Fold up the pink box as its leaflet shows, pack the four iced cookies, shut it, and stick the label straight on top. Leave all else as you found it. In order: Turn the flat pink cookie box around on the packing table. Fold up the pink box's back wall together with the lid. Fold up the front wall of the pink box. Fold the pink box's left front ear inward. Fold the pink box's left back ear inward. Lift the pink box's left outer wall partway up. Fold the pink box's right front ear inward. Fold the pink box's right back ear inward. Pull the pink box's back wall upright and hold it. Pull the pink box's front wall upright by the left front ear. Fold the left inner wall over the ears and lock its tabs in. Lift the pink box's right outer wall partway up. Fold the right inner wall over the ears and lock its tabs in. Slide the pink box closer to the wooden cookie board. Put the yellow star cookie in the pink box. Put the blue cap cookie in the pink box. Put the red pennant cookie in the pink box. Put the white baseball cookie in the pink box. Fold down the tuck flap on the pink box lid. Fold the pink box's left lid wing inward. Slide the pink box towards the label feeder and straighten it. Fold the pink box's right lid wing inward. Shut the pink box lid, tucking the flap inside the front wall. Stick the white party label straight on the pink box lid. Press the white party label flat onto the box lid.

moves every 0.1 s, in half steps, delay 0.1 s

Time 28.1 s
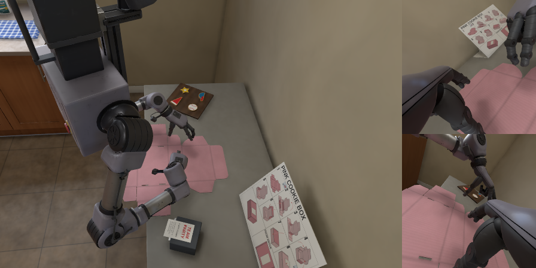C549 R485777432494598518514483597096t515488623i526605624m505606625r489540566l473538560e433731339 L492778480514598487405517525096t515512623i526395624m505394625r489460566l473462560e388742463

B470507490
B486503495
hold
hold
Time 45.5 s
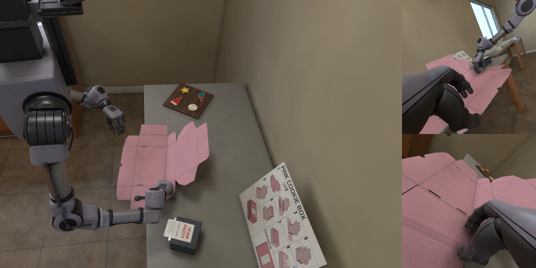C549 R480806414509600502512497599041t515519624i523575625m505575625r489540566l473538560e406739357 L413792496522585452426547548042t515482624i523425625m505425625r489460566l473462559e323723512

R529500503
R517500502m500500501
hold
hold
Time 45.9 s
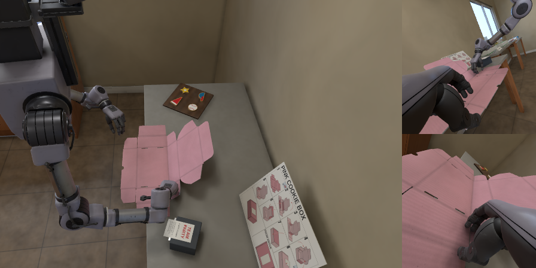C549 R485806415509600502512497599041t515519624i523575625m505575625r489540566l473538560e411739359 L413792496522585452426547548042t515482624i523425625m505425625r489460566l473462559e323723512

R480492504
R460480515500498500500
R448476542500496500500
R447476570500494500500
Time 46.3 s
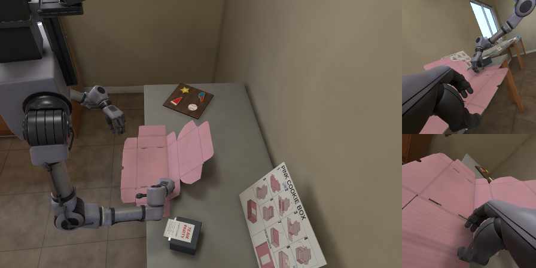C549 R479804417509600502511497599041t515519624i523575625m505575626r489540566l473538560e407739358 L413792496522585452426547548042t515482624i523425625m505425625r489460566l473462559e323723512

R449476587500492500500
R449474591500490500500
R448476589501490502500
R452476583501492502500
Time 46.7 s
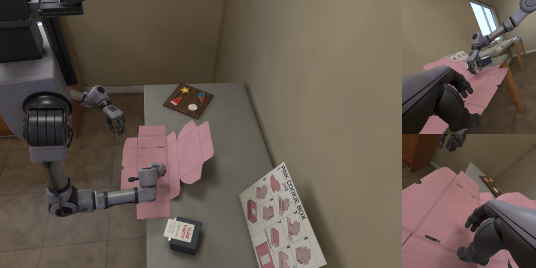C549 R468798435510600502505497600041t515519624i523575625m505575626r489540566l473538560e398741371 L413792496522585452426547548042t515482624i523425625m505425625r489460566l473462559e323723512

R470484553
hold
R501500497500498500500 L500500496499500498500
L501500497
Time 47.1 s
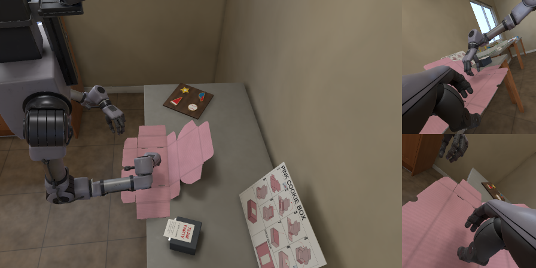C549 R463796445509600502502497600041t515519624i523575625m505575626r489540566l473538560e392741382 L413792496522585452426547548042t515482624i523425625m505425625r489460566l473462559e323723512

hold
hold
hold
B503499496
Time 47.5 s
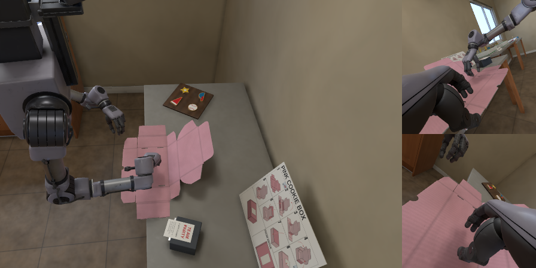C549 R463796445509600503501497600041t515519624i523575625m505575626r489540566l473538560e392741382 L413792496523585452426547548042t515482624i523425625m505425625r489460566l473462559e323723512

B510499485
B516498476
B515499477
hold
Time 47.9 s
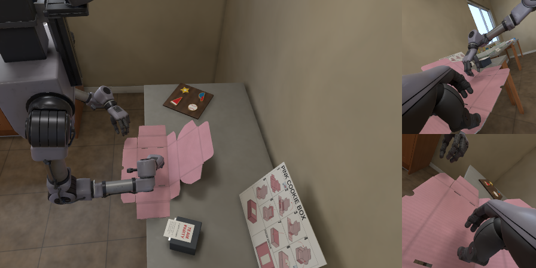C549 R469796441509600502507497600041t515519624i523575625m505575626r489540566l473538560e394741382 L422792495521585451429547552042t515482624i523425625m505425625r489460566l473462559e333723516

hold
hold
hold
hold
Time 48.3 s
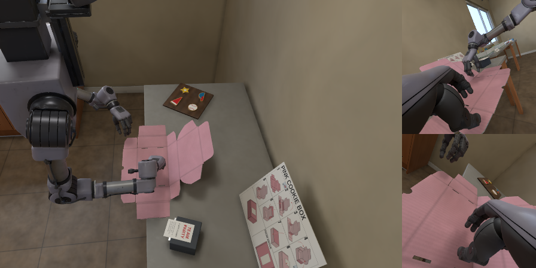C549 R468796441509600502507497600041t515519624i523575625m505575626r489540566l473538560e394741383 L422792495520585451429547552042t515482624i523425625m505425625r489460566l473462559e333723516

hold
hold
hold
R496530514500496500500 L495520466493498490500
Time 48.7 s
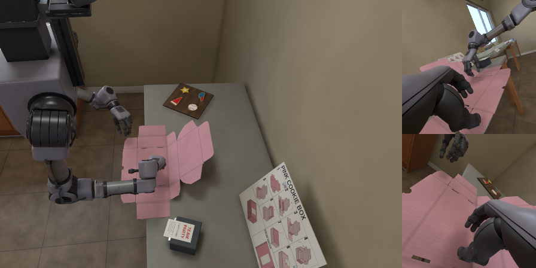C549 R469796441509600502507497600041t515519624i523575625m505575626r489540566l473538560e394741383 L422792495520585451429547552042t515482624i523425625m505425625r489460566l473462559e333723516

R491556525500490500500 L489540433483494482500
R490556519500492500500 L486550419480492476500
R494540510500496500500 L490550428483492477500
R494530506 L495554444485490476500
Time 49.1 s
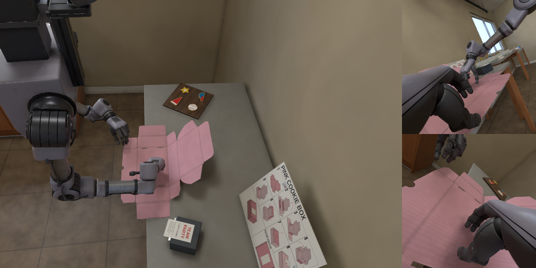C549 R467806445509600503502497600041t515519624i523575625m505575626r489540566l473538560e396741386 L420800482533575443434562543042t515482624i523425625m505425625r489460566l473462559e335728503

R493522499 L499556457488490477500
R490524499 L505550468491490480500
Rt499501501 L513536474494492485500
Rt499501501 L521518480496496493500
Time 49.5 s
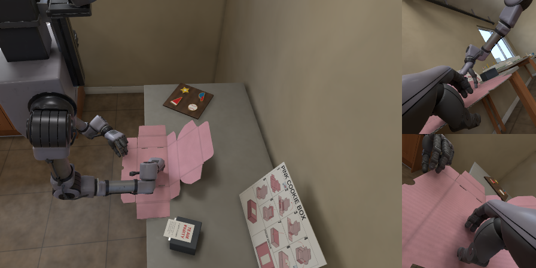C549 R467807445509600502503498600042t515518624i523575625m505575626r489540566l473538560e396741387 L422811472550562440443576532042t515482624i523425625m505425625r489460566l473462559e349736490

R492524498503498501500 L529506482499498498500
L533500485
L529498487
L519498492
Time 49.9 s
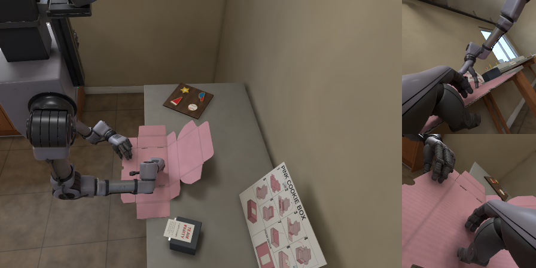C549 R467807445509600501503498600042t515518624i523575625m505575626r489540566l473538560e396741387 L428811469552561440444577531042t515482624i523425625m505425625r489460566l473462559e353737488

Rt499502501 L506498499
hold
hold
Ri500501500 L498500501
hold
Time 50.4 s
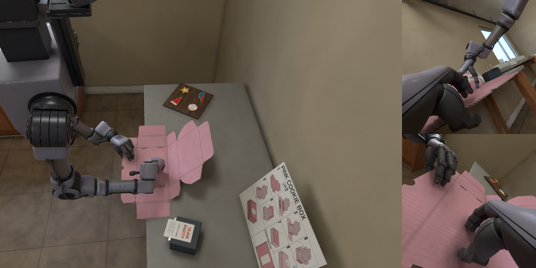C549 R467807445509600501503499600042t515518624i523575625m505575626r489540566l473538560e396741387 L430811468551562440444577531042t515482624i523425625m505425625r489460566l473462559e354738487

L498488501
Ri500501501 L496470500501498502500
L496456500502496504500
L501450502503496505500
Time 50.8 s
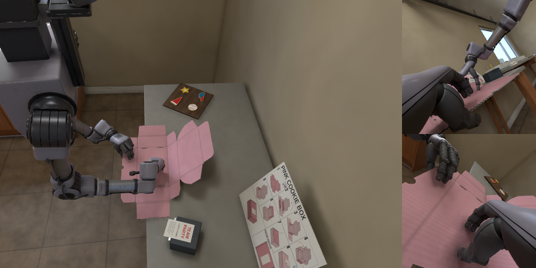C549 R467807445509600501503499600042t515518624i523575625m505575626r489540566l473538560e396741387 L430807468551562441443576531043t515483624i523425625m505425625r489460566l473462559e351737487

Rt500502501 L511450503501496506500t500498500
L520452503501496511500
Rt500502501 L529456503501496515500t499495500
L534464504502496520500t499494500
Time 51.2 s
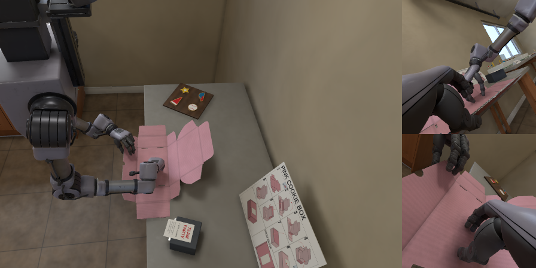C549 R467807445509600501503498600042t515518625i523575626m505575626r489540566l473538560e396741387 L433797468548567443437571530046t515485624i523425625m505425625r489460566l473462559e342733485

L542470507503494523500t499493500
Ri500502500 L547476506504492525500t499491500
L551482506505492527500
L553492505507496526500t499489499
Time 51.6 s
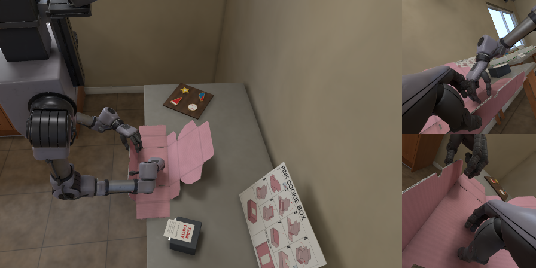C549 R467806445509600501503499600042t514519625i523575626m505575626r489540566l473538560e396741387 L441792469538576447424558528046t515486625i523425625m505425625r489460566l473462559e340732485

L553498505505498522500t499489499
Rt501502500i500501500 L550506505506498519500t499489498
L543510504507498517500
L536512503506500515500t500490498
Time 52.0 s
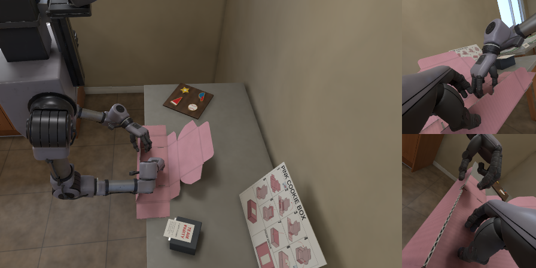C549 R467807445509600501502499600042t514519625i523575625m505575626r489540566l473538560e396741387 L451793470526584451415543529043t515483625i523425625m505425625r489460566l473462559e346735488

Ri500501500 L524510503503502510500
L511506503t499492499
Rt502502500
L501504502502500499500
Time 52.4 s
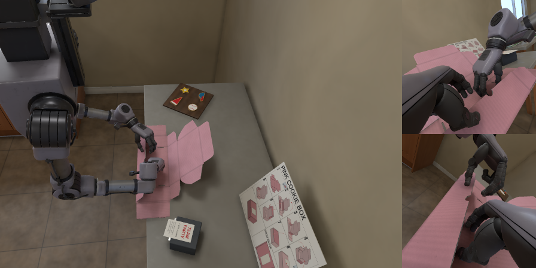C549 R467807445509600501502499600042t514519624i523576625m505575626r489540566l473538560e396741387 L455794471521586453412538530039t516479624i523425625m505425625r489460566l473462559e352737490

L488500499499500494500t498495499
L464494497496500484500t498496499
L445494496492502477500t498498500
L438498495493504474500t499500500
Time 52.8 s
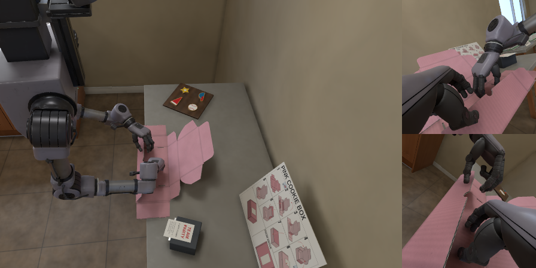C549 R467807445509600501502498600042t515518624i523576625m505575626r489540566l473538560e396741387 L450792470527583451415545529036t515476623i523425625m505425625r489460566l473462559e348736489

L439504497492504473500t499502500
L437512498493506470500t499503500
Rt502502501i500499500 L436518512495506471500t500503501
L430520535496506475500t501504501
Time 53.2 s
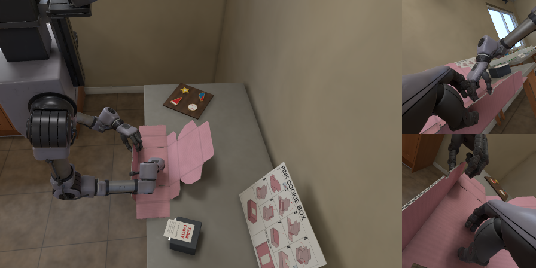C549 R467807445509600501502498600042t515519624i523576625m505575626r489540566l473538560e396741387 L438793470542573446428563529038t514478624i523425625m505425625r489460566l473462559e340732486

Ri500499500 L441518541498504483500
L469510523
hold
hold
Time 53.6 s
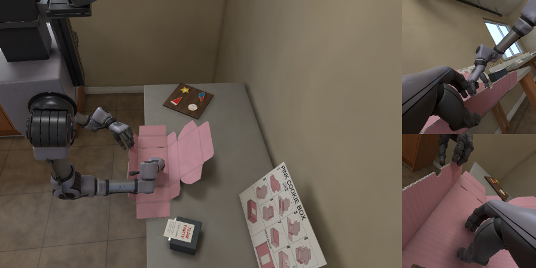C549 R467807445509600501502499600042t515518624i523575625m505575626r489540566l473538560e396741387 L429795476548567444435570529041t515481625i523425625m505425625r489460566l473462559e338730490

R492524498
hold
hold
L496500500
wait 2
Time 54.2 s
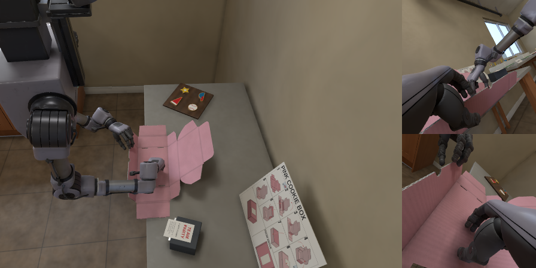C549 R467807445509600501502499600042t515518624i523575625m505575626r489540566l473538560e396741387 L429795476548568444435570529041t515481625i523425625m505425625r489460566l473462559e337730490

hold
L498500533504514495500
L498498567511526492500
Ri500498501 L500496584513532491500
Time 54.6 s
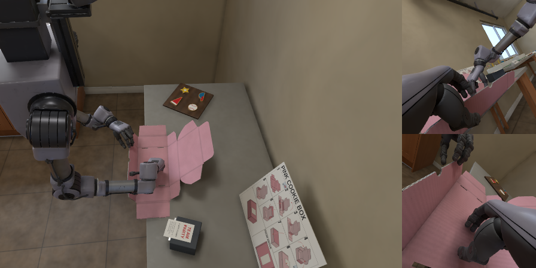C549 R467807445509600501502499600041t515520624i523576625m505575626r489540566l473538560e396741387 L429795480545568442439571535041t515481625i523425625m505425625r489460566l473462559e338731494

L497496579512532489500
L499496578512532489500
L497498574513530491500
L500500566511530492500
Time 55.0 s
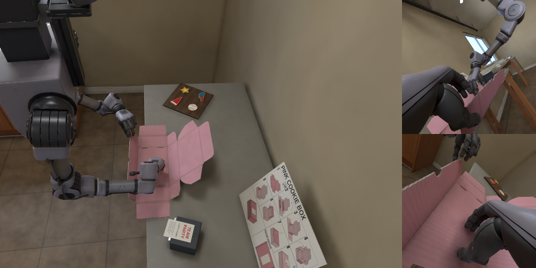C549 R467806445509600502502498600042t515518625i523575626m505575626r489540566l473538560e396741387 L429794497537570439455571554041t515481625i523425625m505425625r489460566l473462559e346732512

Ri500500499 L502506546510524493500
Rt501503500 L508514507506514494500
L509520470502506499500
Ri500501500 L508514452
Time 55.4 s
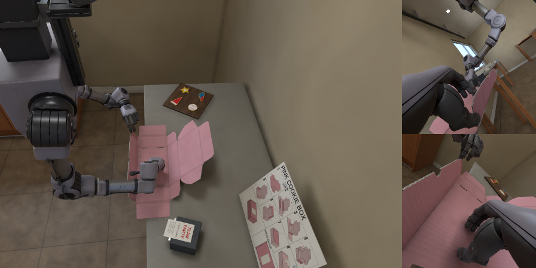C549 R467807445509600501502499600042t515518624i523575625m505575626r489540566l473538560e396741387 L430797501532572438468570564041t515481625i523425625m505425625r489460566l473462559e356734518

L508504457
Rt501503501 L503500476
L500500491
hold
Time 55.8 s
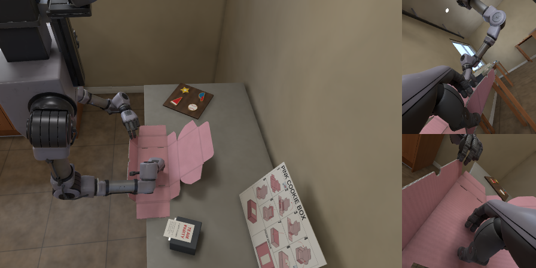C549 R467807445509600501502499600041t515519624i523575625m505575626r489540566l473538560e396741387 L432797495531572438467570564041t515481625i523425625m505425625r489460566l473462559e356735515

hold
Rt501502500 L523488501503504501500
L547478499503508501500
L561474490504512503500
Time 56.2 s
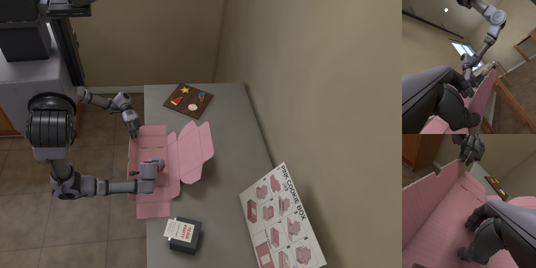C549 R467807445509600501502499600041t514519624i523575625m505575626r489540566l473538560e396741387 L435796495530573438469569565041t515481625i523425625m505425625r489460566l473462559e357735515

L555478475506514503500
L549484460510516506500
L539492449512518509500
L525500441515522510500
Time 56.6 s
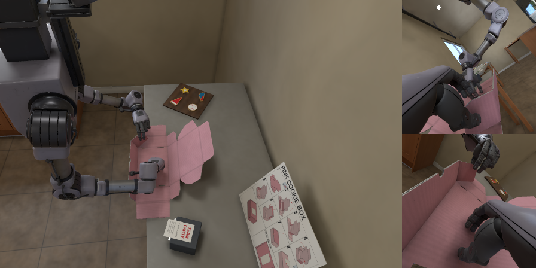C549 R467807445509600501502499600042t515518624i523575625m505575626r489540566l473538560e396741387 L446792489521577440474564572043t515482625i523425625m505425625r489460566l473462559e366738514

L510506435517524511500
Rt502503501 L497512436517522514500
L485518442515516515500t500499499
Ri500500501 L475526445515514515500
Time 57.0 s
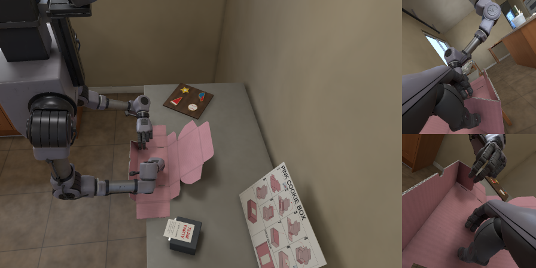C549 R467807445509600501502499600042t515518624i523575625m505575626r489540566l473538560e396741387 L447794476504585448481552583042t515482625i523425625m505425625r489460566l473462559e372740507

L469530455514512513500t500498499
L478520476
Ri500501500 L489508492
Lt501499501
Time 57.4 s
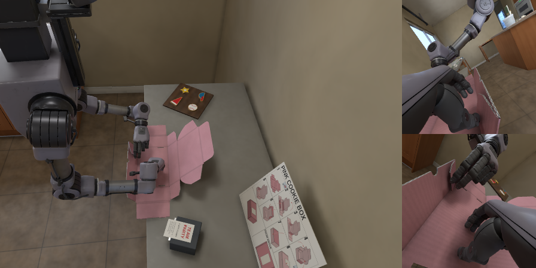C549 R467807445509600501502498600041t515519625i523575626m505575626r489540566l473538560e396741387 L442799468495589455483544588041t514481624i523425625m505425625r489460566l473462559e372741500

Rt502502500 L500498504t501500501
L514488517495496496500
L525476534491492491500
L524462539491494491500
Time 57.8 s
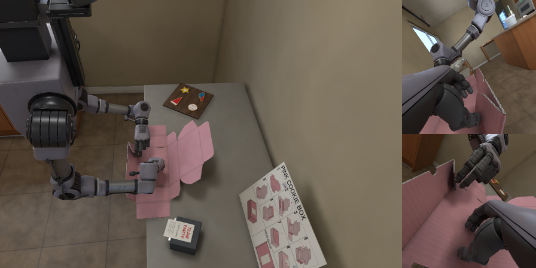C549 R467807445509600501502498600041t515519624i523575626m505575626r489540566l473538560e396741387 L445797471498588453483546587041t515480624i523425625m505425625r489460566l473462559e373741501

L517452536493496495500t501501500
L512442535t500501500
L507442530
L502464517
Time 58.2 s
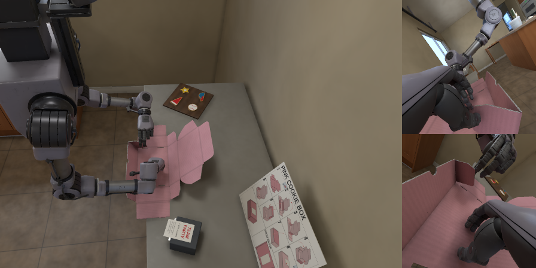C549 R467807445509600502502498600042t515519624i523575625m505575626r489540566l473538560e396741387 L449786478502586449482550584042t515481624i523425625m505425625r489460566l473462559e373740507

L498488505
hold
hold
L519502540509498500500
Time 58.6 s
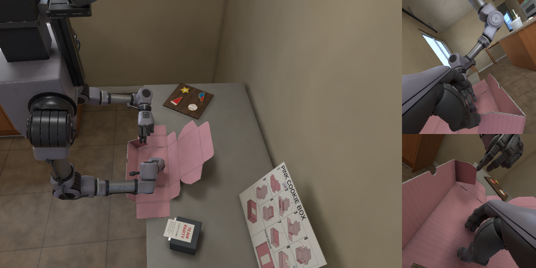C549 R467807445509600502502498600042t515518624i523575625m505575626r489540566l473538560e396741387 L449783480502586449482551584042t515482624i523425625m505425625r489460566l473462559e373740510

L540504578520498498500
L551502598524498498500
L549504594523496501500
Ri500501500 L547504591522496499500
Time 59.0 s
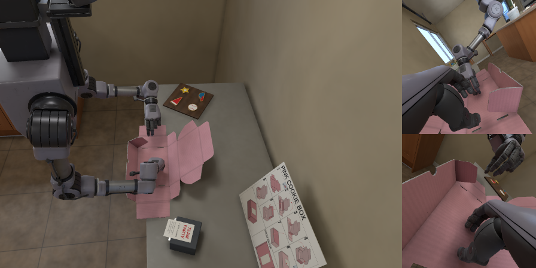C549 R467807445509600502502498600042t515518624i523575625m505575626r489540566l473538560e396741387 L458783495503592460481540590042t515482624i523425625m505425625r489460566l473462559e379738518

L551504593524496498500
L549506590522498499500
L551510586522498499500
Rt501501501 L557518571520498498500
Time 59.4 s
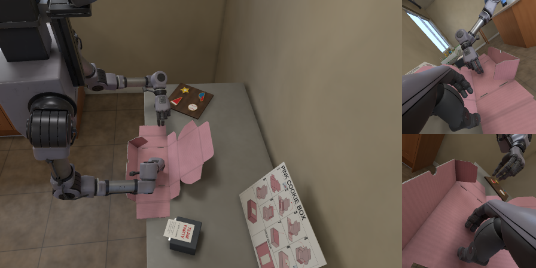C549 R467807445509600501502498600042t515519624i523575625m505575626r489540566l473538560e396741387 L469785516504597476479525595042t515482624i523425625m505425625r489460566l473462559e390733527

L562532551515498499500
L570548528509498500500
L575556507
L565554485
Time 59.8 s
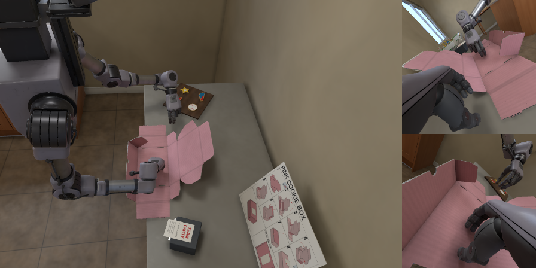C549 R467807445509600501502499600042t515518624i523575625m505575626r489540566l473538560e396741387 L484793525505599484478517596042t515482624i523425625m505425625r489460566l473462559e407728530

L547546470
L529534453
L514522447
Rt501502501 L502514462502500499500
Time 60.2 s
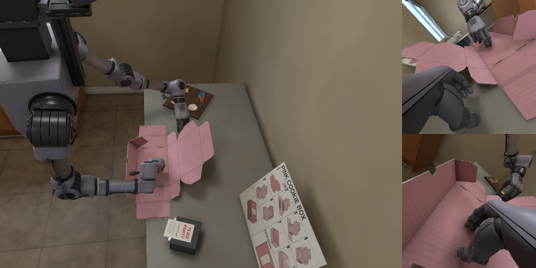C549 R467807445509600501502499600042t515518624i523575625m505575626r489540566l473538560e396741387 L493802518505599484478516596042t515482624i523425625m505425625r489460566l473462559e424722525

Ri500501500 L499504489
hold
hold
L473492501502498492500
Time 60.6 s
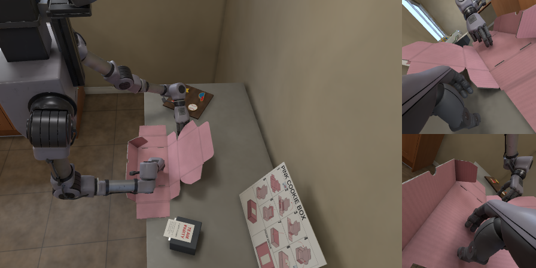C549 R467807445509600501502499600042t515519625i523576625m505575626r489540566l473538560e396741387 L494803515506599485478516596042t515482624i523425625m505425625r489460566l473462559e424724523

Rt501501500i500499500 L447484504502496483500
L430480497505496477500
L433476489509496470500
L435478469511496469500
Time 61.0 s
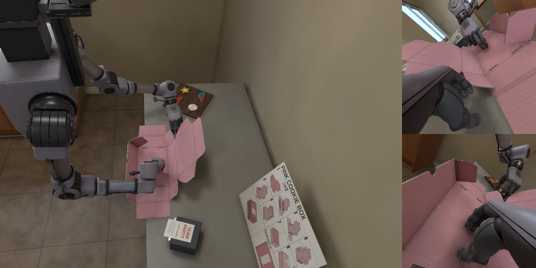C549 R467807445509600501502499600042t515518624i523575625m505575626r489540566l473538560e396741387 L485799515519598489477515596041t515482624i523426625m505425625r489460566l473462559e405732522

L440484457512496468500
L453490446513496470500i500498500
L461498441514498472500
L475506436513498474500
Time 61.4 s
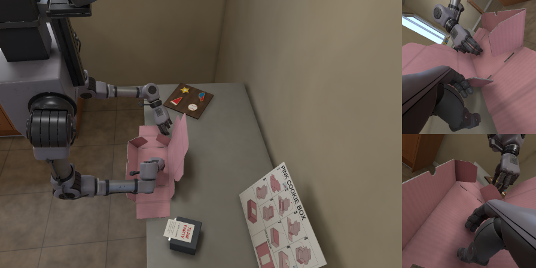C549 R467807445509600501502499600042t515518624i523575625m505575626r489540566l473538560e396741387 L474795504543590500478510597042t515482624i523425625m505425625r489460566l473462559e375738515

L485512435511498478500
L500518436507498483500
Rt501503501 L513522440506500485500
L525530450505500488500m500498500
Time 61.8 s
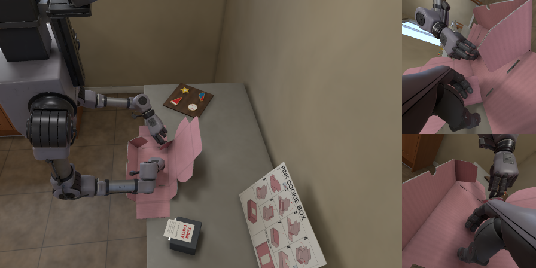C549 R467807445509600501502499600042t515518624i523575625m505575626r489540566l473538560e396741387 L473798492554584506477508597042t515482624i523424625m505426625r489460566l473462559e369740505

L530536459502500492500i500501500
L522526474502500495500m500498500
L507510492
hold
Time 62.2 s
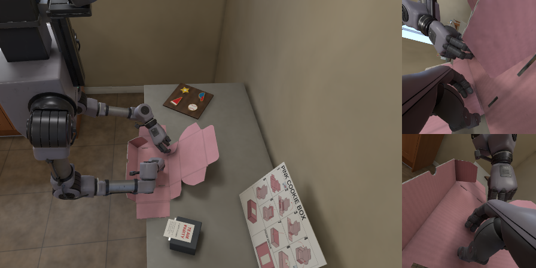C549 R467807445509600501502499600041t515519625i523575625m505575626r489540566l473538560e396741387 L479803485559580508478507597042t515482624i523425625m505425625r489460566l473462559e373742495

hold
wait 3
Rt501501500
L499502503
hold
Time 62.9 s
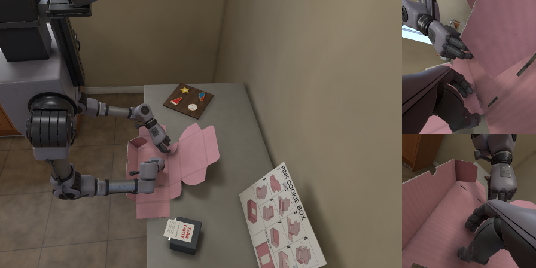C549 R467807445509600501502499600042t515518624i523575625m505575626r489540566l473538560e396741387 L479803485559580508478507597042t515482624i523425625m505424625r489460566l473462559e373742495

Lm500500501
Lm500501501
hold
Ri500500501 Lm500501500
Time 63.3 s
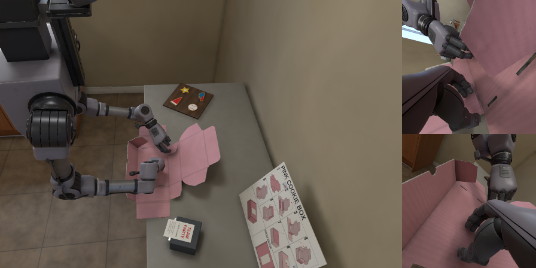C549 R467807445509600501502499600042t515518624i523575625m505575626r489540566l473538560e396741387 L479803485559580508478507597042t515482624i523425625m505424626r489460566l473462559e373742495

hold
L488488507499500503500
Rt501502500i500501500 L470466516498500505500
L458444523498500505500
Ri500501500 L459430520i500499500
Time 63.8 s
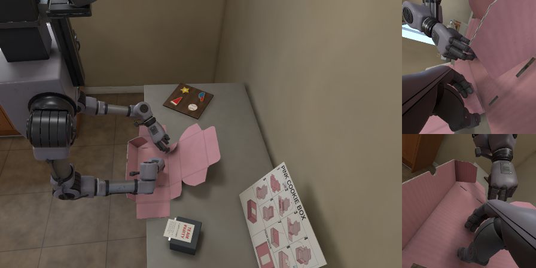C549 R467807445509600502502498600042t515518624i523575626m505575626r489540566l473538560e396741387 L476800487557582507478507597041t515482624i523425625m505425626r489460566l473462559e370741498

L461420517500500504500
L466422516499500507500
Rt501503501i500501500 L465434532498500513500
L460460556495500521500
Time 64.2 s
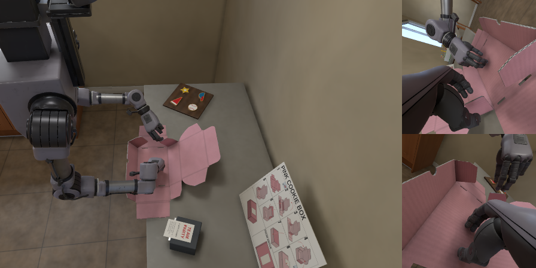C549 R467807445509600502502498600042t515518624i523575625m505575626r489540566l473538560e396741387 L467782491554584507477506597042t515482624i523425625m505425626r489460566l473462559e360737510

L459484575493500529500
L458496586494500535500
L456502587494500535500
L457506585491500534500
